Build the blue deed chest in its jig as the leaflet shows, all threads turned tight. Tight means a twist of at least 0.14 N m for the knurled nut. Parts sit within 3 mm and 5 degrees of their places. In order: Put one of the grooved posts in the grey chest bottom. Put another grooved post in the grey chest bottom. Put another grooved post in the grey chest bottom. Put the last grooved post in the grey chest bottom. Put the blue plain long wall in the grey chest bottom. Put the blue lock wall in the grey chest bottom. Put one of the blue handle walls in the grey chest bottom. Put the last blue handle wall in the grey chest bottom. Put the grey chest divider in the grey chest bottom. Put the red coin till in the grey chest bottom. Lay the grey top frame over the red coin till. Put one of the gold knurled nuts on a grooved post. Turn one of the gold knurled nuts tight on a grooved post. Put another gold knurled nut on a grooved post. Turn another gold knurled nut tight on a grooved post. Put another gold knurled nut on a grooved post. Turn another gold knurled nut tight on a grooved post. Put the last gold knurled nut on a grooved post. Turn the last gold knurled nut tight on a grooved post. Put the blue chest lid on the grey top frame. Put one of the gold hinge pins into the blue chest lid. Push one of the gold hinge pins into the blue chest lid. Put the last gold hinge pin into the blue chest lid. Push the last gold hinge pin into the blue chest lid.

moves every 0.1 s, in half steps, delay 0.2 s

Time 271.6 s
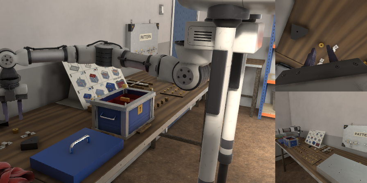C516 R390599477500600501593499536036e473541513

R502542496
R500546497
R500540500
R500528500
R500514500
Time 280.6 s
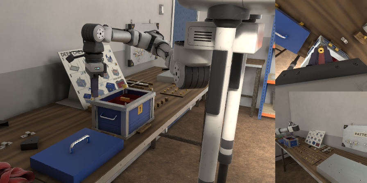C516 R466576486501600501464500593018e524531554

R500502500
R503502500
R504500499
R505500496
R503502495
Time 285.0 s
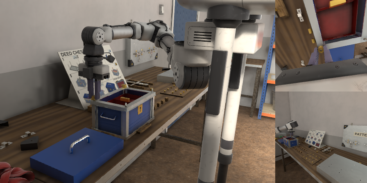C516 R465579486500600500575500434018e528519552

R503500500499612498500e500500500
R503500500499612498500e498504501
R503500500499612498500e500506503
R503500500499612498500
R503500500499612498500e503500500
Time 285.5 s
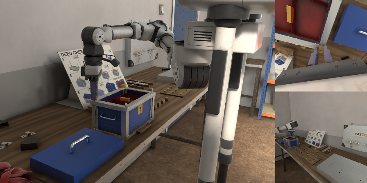C516 R465579486500600500480500402018e528520552

R503500500500612500500e501504502
R502500499500612500500e498510504
R502500499497612500500
R502500499497612500500e501504502
R502500499500614500500
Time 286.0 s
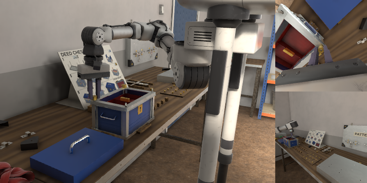C516 R465579486500600500405500468018e528519552

R502500499500606500500
R502500499500566500500
hold
hold
hold
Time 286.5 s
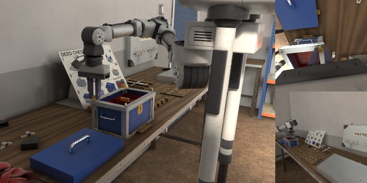C516 R466579486500600500408500539018e529515551

R502500499500500500511
hold
hold
hold
hold
hold
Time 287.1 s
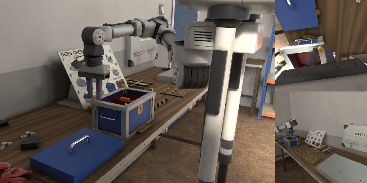C516 R466579486500600500408500539029e529515551

R500500500500474500500
R500500500500430500500
R500500500500398500500
R500500500500388500500e488544510
R500500500500388500500
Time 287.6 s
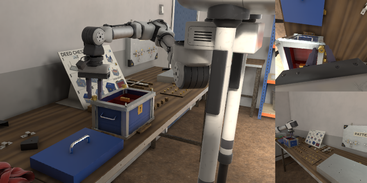C516 R466579486500600500400500495029e527521553

R500500500500388500500
R498500501500388500500e485542505
R500500500500388500500
R500500500501388502500
R500502500501386502500e496506498
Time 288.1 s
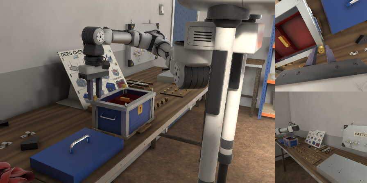C516 R466579486500600499455499411029e524533555

R500500500502386499500e497490497
R500498500502388499500e494506500
R499500498500388500500e500498500
R500502500500388500500e500500500
R502500499501388502500e500500500
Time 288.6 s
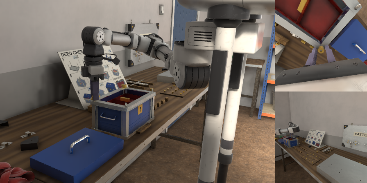C516 R466579486501600499556499417029e523535555

R500500500500386500500e504494502
R500500500500386500500
R500500500500388500500e500500500
R500500500501388502500e503494500
R500498500501388502500e500500500
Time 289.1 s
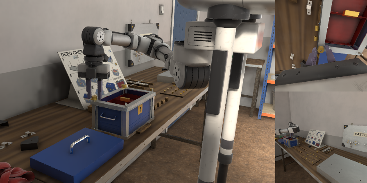C516 R466579486501600499600499508029e523536555

R500500500500386500500e499500498
R498500501500386500500e497508500
R500500500500388500500e503494500
R500500500500388500500e502492499
R500500500501388502500e497508500
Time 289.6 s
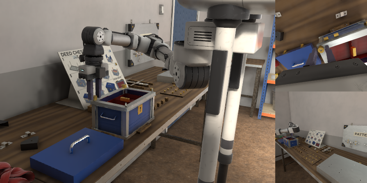C516 R466579486500600499542500591029e523535555

R500500500500388500500e500500500
R500500500500412500500e503494500
R500500500500456500500
hold
hold
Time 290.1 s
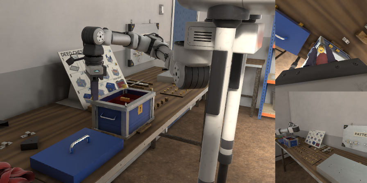C516 R466579486501600500462501593029e523535555

hold
R500500500500502500471
hold
hold
hold
hold
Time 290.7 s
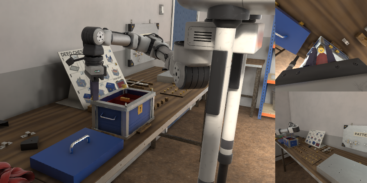C516 R466579486501600500462501593029e523535555

hold
R500500500500524500500
R500500500500570500500e509472498
R500500500500602500500
R500500500500610500500e515456495
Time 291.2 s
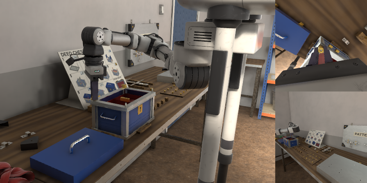C516 R466579486501600500476501597018e524533555

R500500500500612500500
R500500500500612500500e515454493
R500500500500612500500
R500500500500614500500
R501500502500614500500e504492499
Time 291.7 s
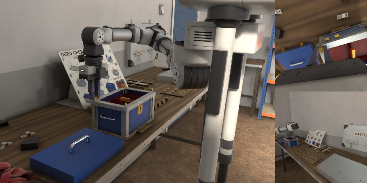C516 R466579486500600500571500570018e527521553

R501500502500612500500e501502502
R500500500500612500500e503500503
R502500499500614500500e503500503
R502500499498614501500e501504502
R503500500498612501500
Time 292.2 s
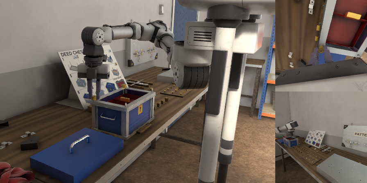C516 R465579486500600500596500472018e528520552

R503500500499612498500e503498500
R503500500499612498500e503498500
R503500500499612498500e498508501
R503500500499614498500
R502500499500614500500e497508503
